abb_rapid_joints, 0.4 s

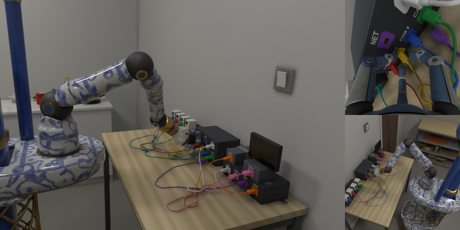R joints 32 58 44 116 28 -44 127, 659 25 47, 78 -2 -62, -62 0 -78, 31, tips 0 -21 145, 22 12 146, -21 12 146. Torso joints 512. Base. Camera 59 -1051 547, 38 88 -27, 92 -39 4
MoveAbsJ [32.0,58.0,44.0,115.8,28.1,-44.2,126.9], vmax, fine, tool0;
g_MoveTo 30.8;
Set_thumb [0.0,-20.5,145.2];
Set_index [22.2,12.5,145.9];
Set_middle [-21.2,11.6,145.6];
Set_torso [512.2];
Set_base [0.0,0.0,0.0];

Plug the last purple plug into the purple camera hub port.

MoveAbsJ [36.3,53.1,46.0,122.4,27.0,-43.1,127.8], vmax, fine, tool0;
g_MoveTo 25.7;
Set_thumb [0.0,-19.2,146.6];
Set_index [17.2,9.9,146.7];
Set_middle [-17.6,9.9,146.7];
Set_base [-0.1,0.0,0.0];
